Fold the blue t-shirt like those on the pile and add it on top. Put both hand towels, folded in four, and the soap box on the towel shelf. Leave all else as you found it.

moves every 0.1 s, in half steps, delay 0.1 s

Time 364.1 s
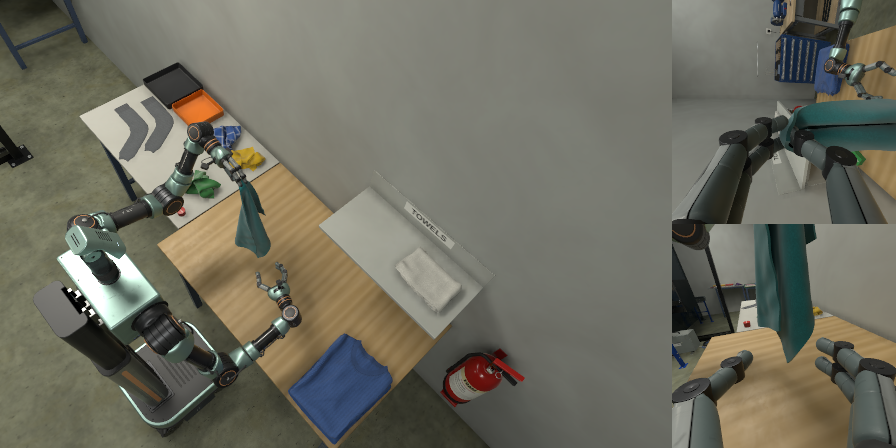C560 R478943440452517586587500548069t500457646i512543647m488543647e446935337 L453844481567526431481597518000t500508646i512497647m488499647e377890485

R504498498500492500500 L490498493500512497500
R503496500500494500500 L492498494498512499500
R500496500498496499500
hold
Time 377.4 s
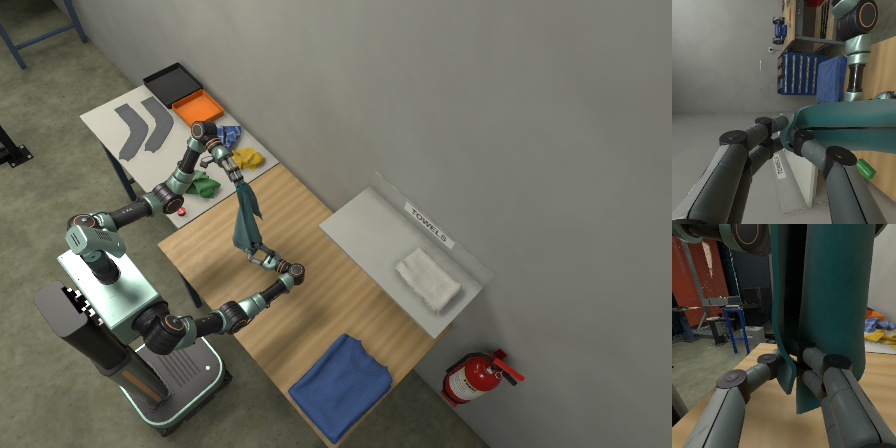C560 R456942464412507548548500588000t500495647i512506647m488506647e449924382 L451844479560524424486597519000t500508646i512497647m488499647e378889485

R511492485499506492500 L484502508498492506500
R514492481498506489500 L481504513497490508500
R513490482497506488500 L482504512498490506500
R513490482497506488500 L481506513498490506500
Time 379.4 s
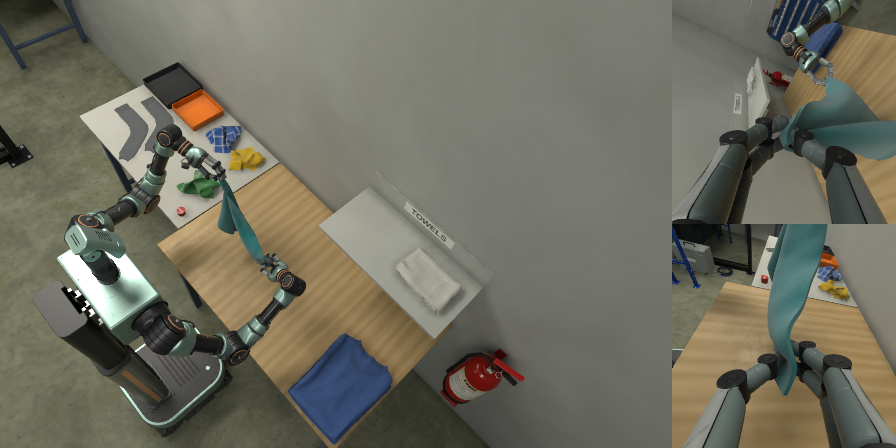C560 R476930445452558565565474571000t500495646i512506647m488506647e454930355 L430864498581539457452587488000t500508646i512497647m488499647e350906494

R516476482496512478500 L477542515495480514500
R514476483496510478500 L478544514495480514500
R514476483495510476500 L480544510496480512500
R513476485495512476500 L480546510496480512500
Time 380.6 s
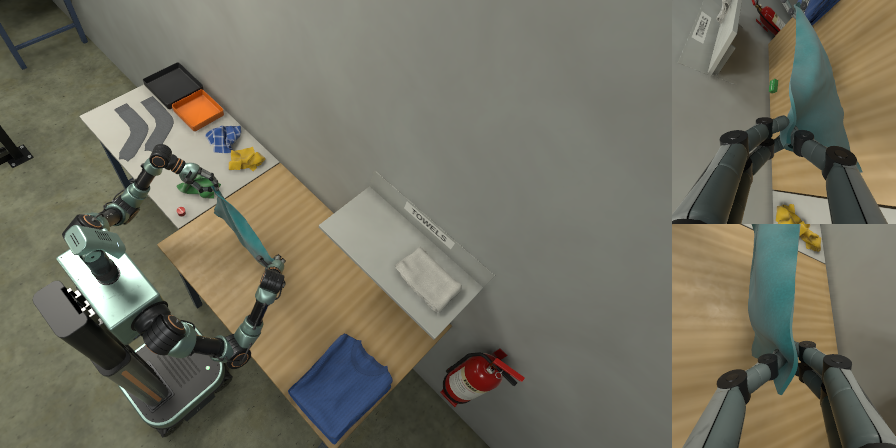C560 R486917437499576565562450560000t500496646i512506647m488506647e455929352 L420894505581557486443571458000t500508646i512498647m488500646e328920488

R502486497496508485500 L493536500497488508500
R502484497496508485500 L493536500497488508500
R502484497498506486500 L493534500497488508500
R501486498498506486500 L494532498497488508500
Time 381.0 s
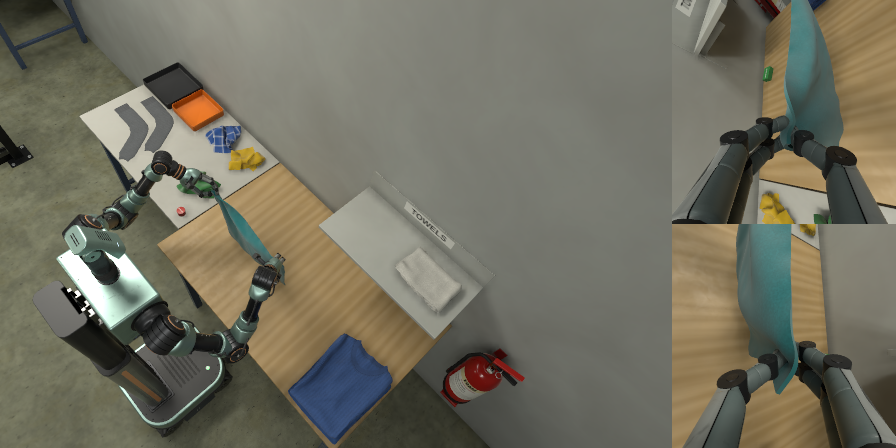C560 R487914437512577563560444557000t500496646i512506647m488506647e453931358 L419903506578562492443566451000t500508646i512498646m488500646e326924484

R500488497497506488500 L495530496498490506500
R500488497497506488500 L497532498498490506500
R500488497498506489500 L496528499498490506500
R498492499497504493500 L497518498
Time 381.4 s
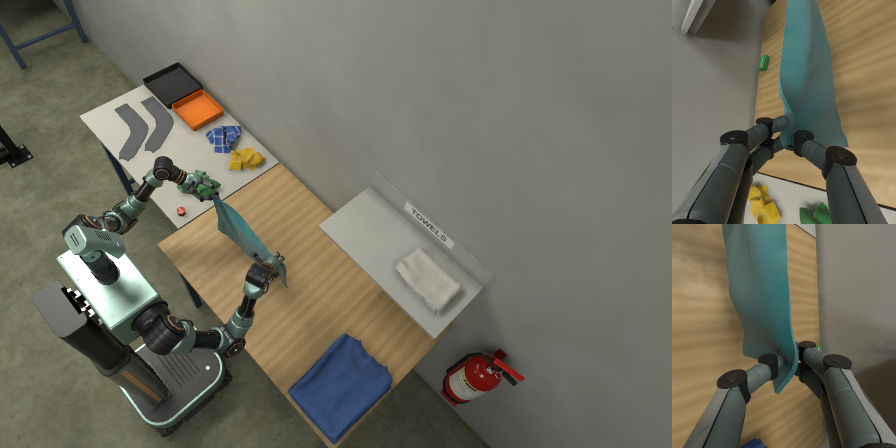C560 R487912437521577561557440556000t500496646i512506647m488506647e449932363 L419910506576565496444562446000t500508646i512498646m488500646e326927480

R500496497500502497500 L498504496500496503500
hold
R500498497 L500496497500500500500
hold
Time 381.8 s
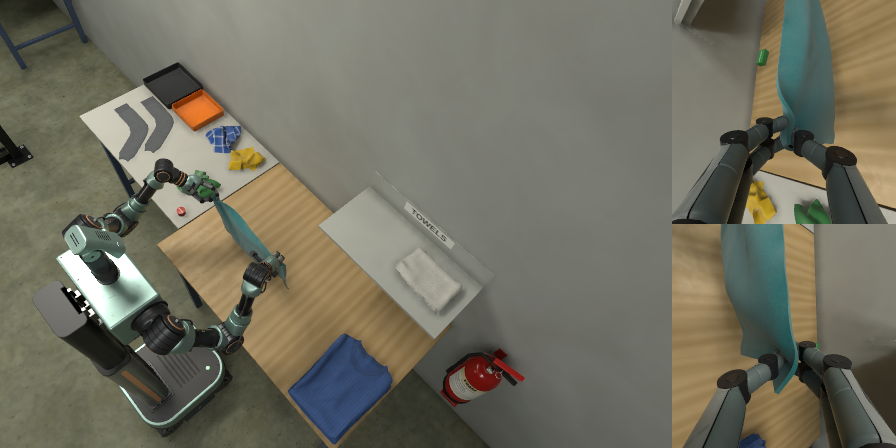C560 R488911437524576560556439555000t500496646i512506647m488506647e447932365 L418911506575566498444561444000t500508646i512498646m488500646e326929478

hold
hold
hold
hold
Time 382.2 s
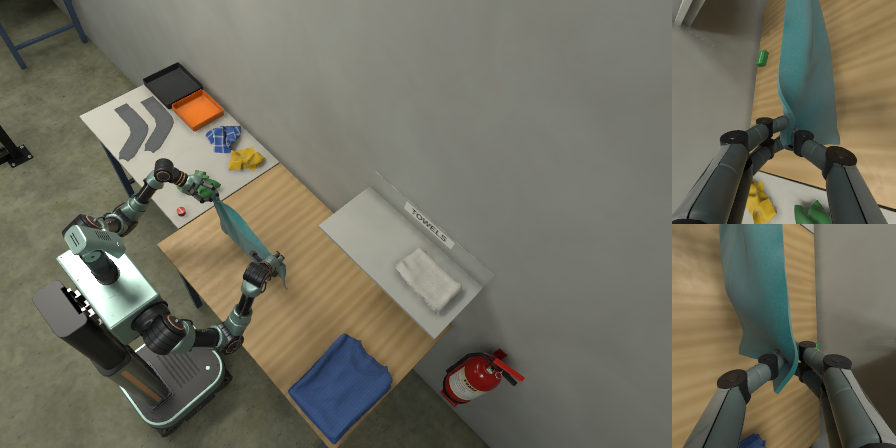C560 R487911437524576560556439556000t500496646i512506647m488506647e447932365 L418911506575566498444561444000t500508646i512498646m488500646e326929478

hold
hold
hold
hold
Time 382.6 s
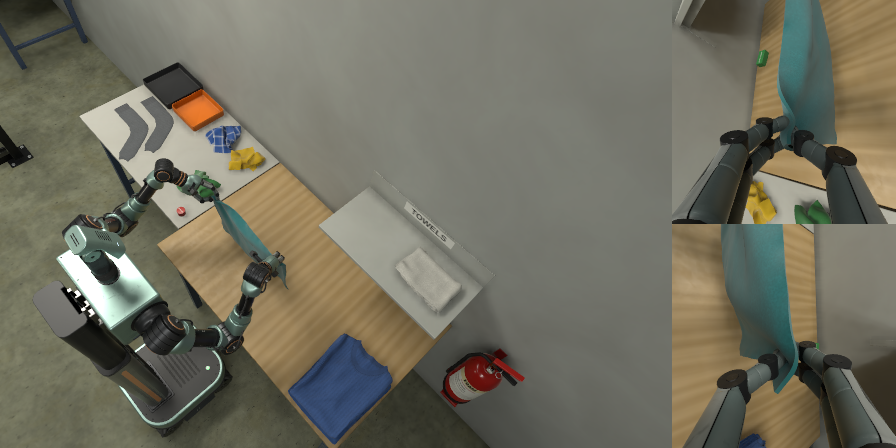C560 R487911437524576560556439556000t500496646i512506647m488506647e447932365 L419911506575566498444561444000t500508646i512498646m488500646e326929478

hold
hold
hold
hold
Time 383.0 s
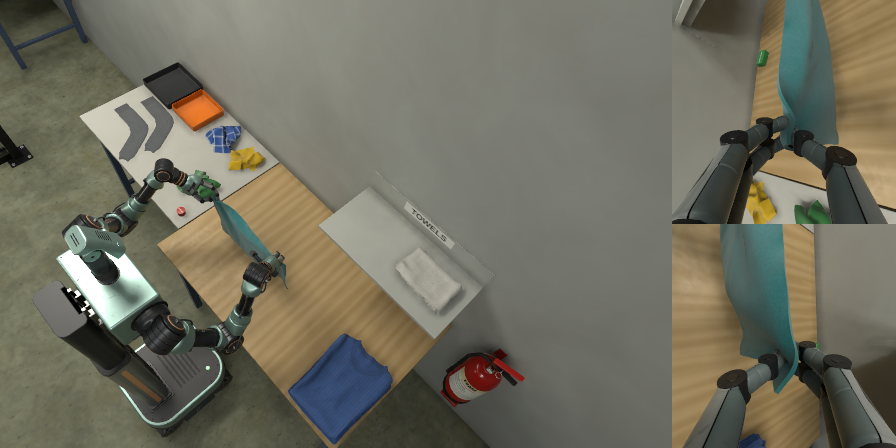C560 R487911437524576560556439556000t500496646i512506647m488506647e447932365 L419911506575566498444561444000t500508646i512498646m488500646e326929478

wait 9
R501510498 L499510502
R506522499 L500522507
R509526501 L501528508
R510526503 L503526510
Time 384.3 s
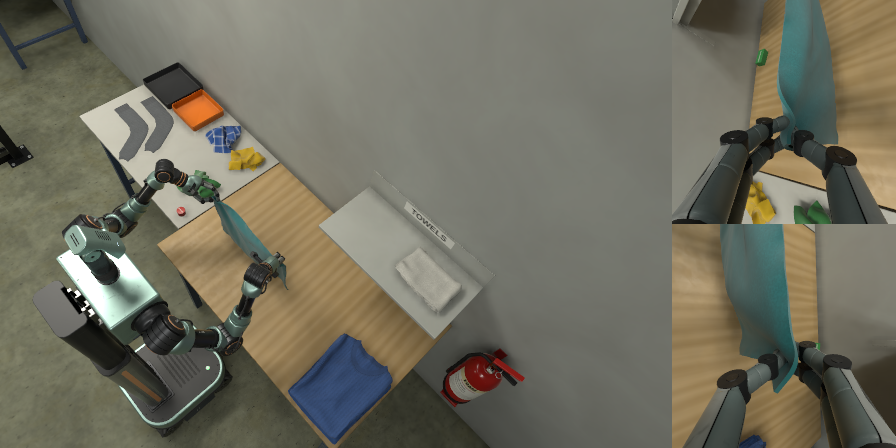C560 R488914437524576560556439556000t500496646i512506647m488506647e446933364 L419914506575566498444561444000t500508646i512498646m488500646e325929477

R511526505 L507526510
R513528509 L511528513
R516528516 L517528514
R519528518 L519528518
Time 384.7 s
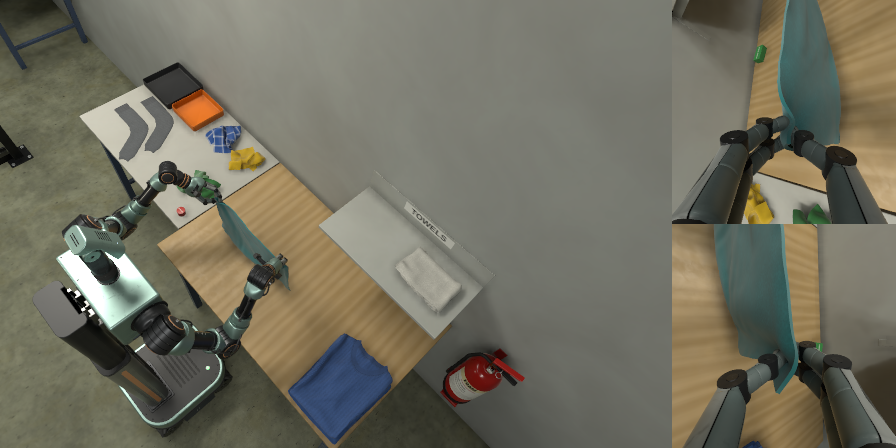C560 R491920439524576560556439556000t500496646i512506647m488506647e444935362 L420920509575566498444561444000t500508646i512498646m488500646e326931475

R522530521 L522530521
R524532522 L524532522
R525534523 L525534523
R527536524 L526536526
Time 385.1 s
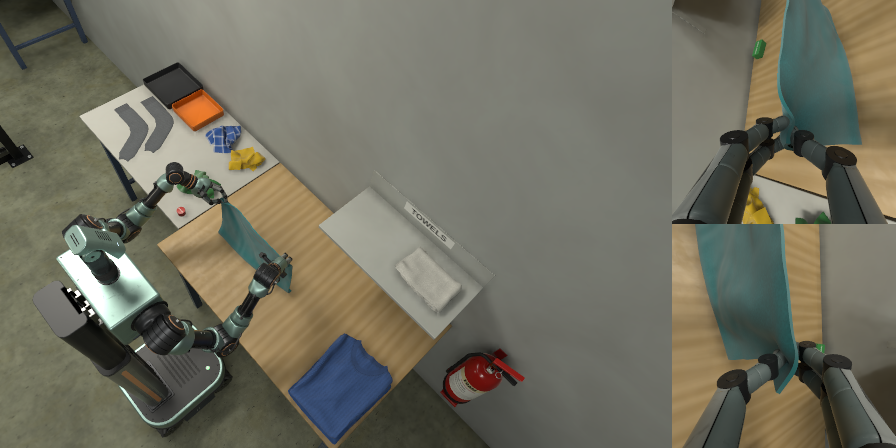C560 R495927444523576560556439556000t500496646i512506647m488506647e442935364 L425927514575566497444561444000t500508646i512498646m488500646e330932473

R528536525 L527536527
R527536527 L527536527
R527536527 L527536527
R528536525 L527536527
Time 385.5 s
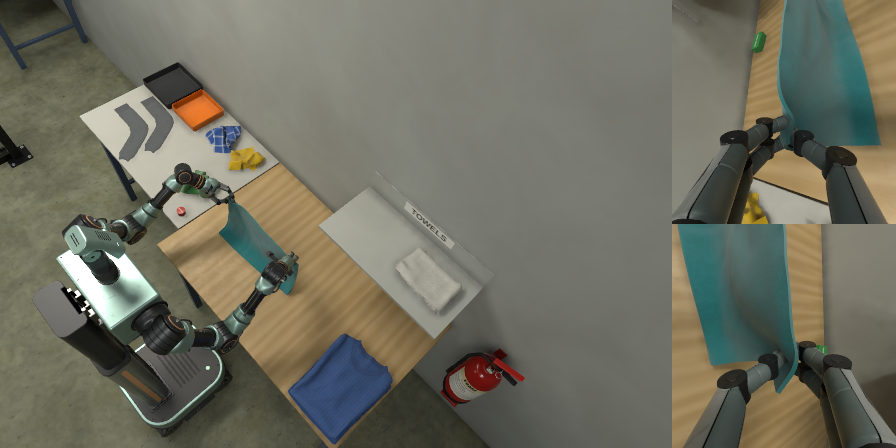C560 R501935450523576560556439556000t500496646i512506647m488506647e442935366 L431935520575566497444561444000t500508646i512498646m488500646e336932472

R528536525 L529536528
R528534525 L528534525
R527532524 L527534524
R524532522 L524532522
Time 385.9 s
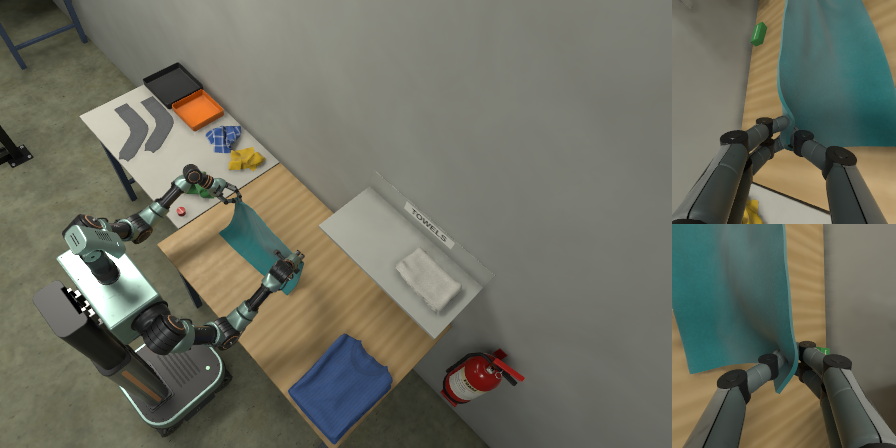C560 R508943456523576560556439556000t500496646i512506647m488506647e443933370 L437943526575566497444561444000t500508646i512498646m488500646e342930472

R522530521 L521532522
R519530518 L519528521
R517528514 L517526517
R517524514 L515526513
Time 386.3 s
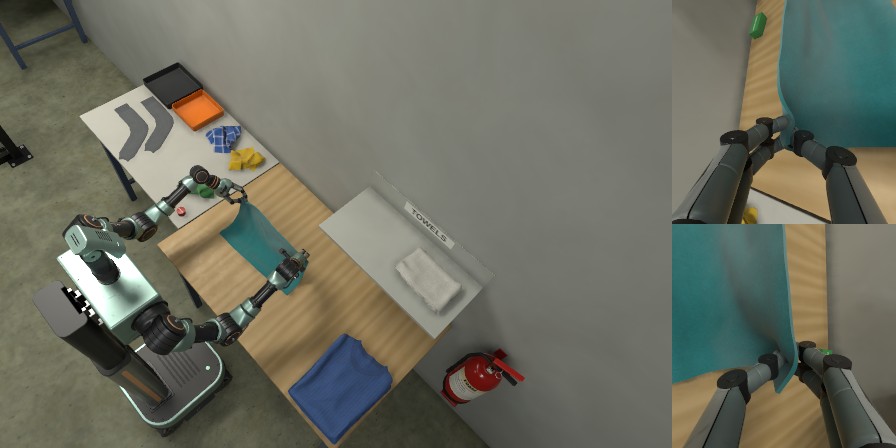C560 R513950461523576560556439556000t500496646i512506647m488506647e445931373 L443951531575566497444561444000t500508646i512498646m488500646e347928474

R515522513 L513524512
R512522511 L512522514
R512522511 L511522513
R510518510 L510518510
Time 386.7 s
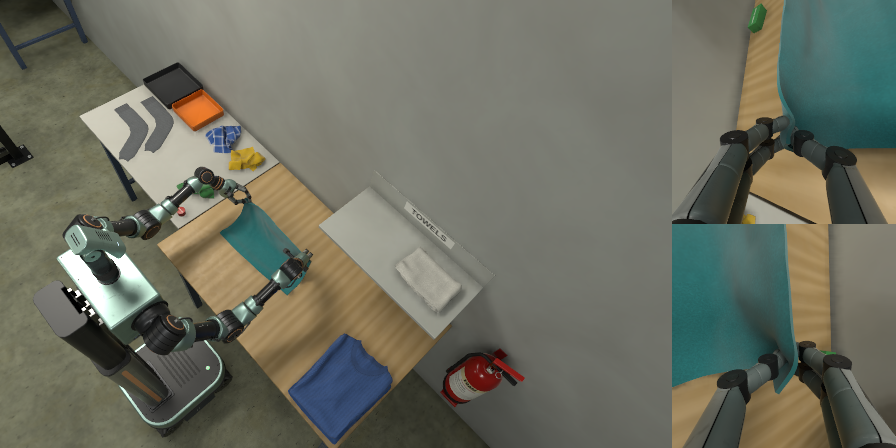C560 R516956464523576560556439556000t500496646i512506647m488506647e446929375 L446956535575566497444561444000t500508646i512498646m488500646e350925475

R506510505 L506510505
R500502500
hold
hold
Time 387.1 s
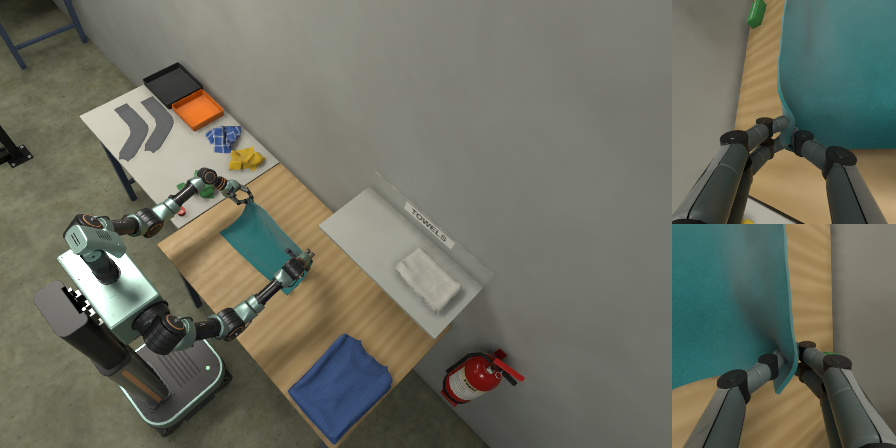C560 R518959466524576560556439556000t500496646i512506647m488506647e447928376 L448959536575566498444561444000t500508646i512498646m488500646e352924476

hold
hold
hold
R498496496 L497496498
R493486493501498498500 L491486491
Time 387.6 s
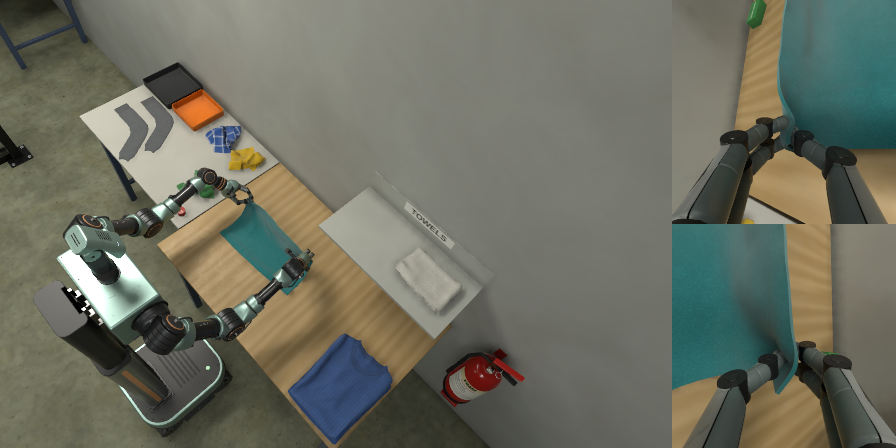C560 R518959466524576560556439556000t500496646i512506647m488506647e447928376 L448959536575566498444561444000t500508646i512498646m488500646e352924476

R486478485504496498500 L487474488501498498500
R482472480 L483466486502498497500
R481472479506498499500 L480466483
R481468479507498497500 L478464482504500498500
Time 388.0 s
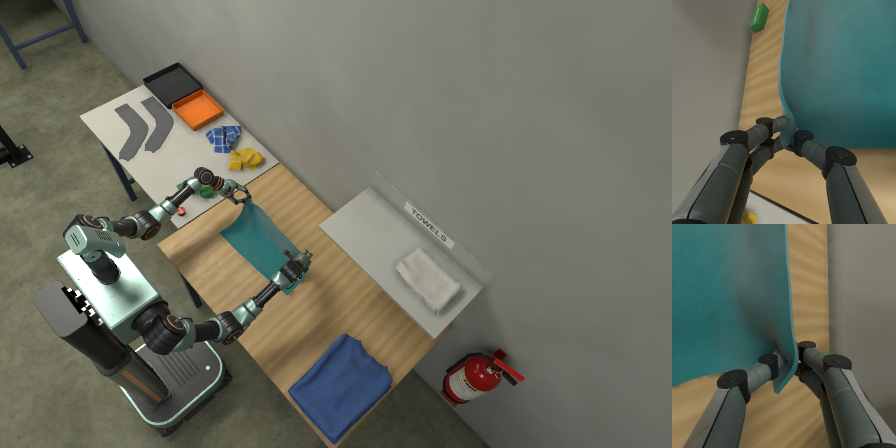C560 R515955463523575562554437555000t500496646i512506647m488506647e446930374 L445954534576565499445563444000t500508646i512498646m488500646e350926475

R479470478507496497500 L480462480
R476464475506496499500 L478458479502500497500
R474462474506496499500 L475456477
R472460470508496499500 L472454475502500497500
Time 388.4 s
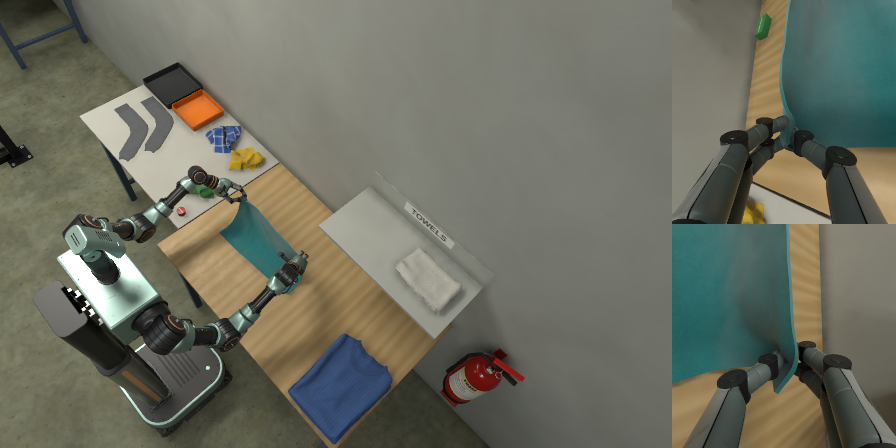C560 R511948459523571566552434554000t500496646i512506647m488506647e444933368 L441946530577564500446565446000t500508646i512498646m488500646e345929473

R471456469510496497500 L471450472502500497500
R469454468 L468450469502500497500
R466452468503498500500 L466448468
R466450468 L465448467
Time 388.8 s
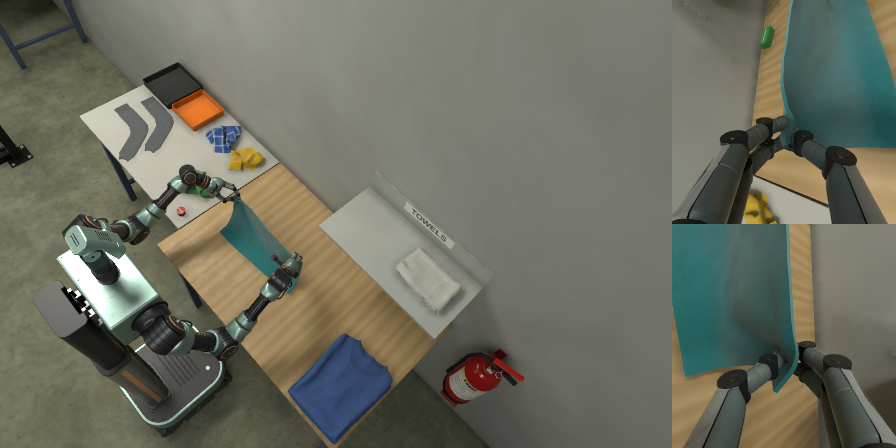C560 R505939452522568570550430551000t500496646i512506647m488506647e443936361 L435936524578562502448567447000t500508646i512498646m488500646e338932471

R466450465 L466446465
R467452467 L464448464
R467454467 L464452464
R465458467 L463456466
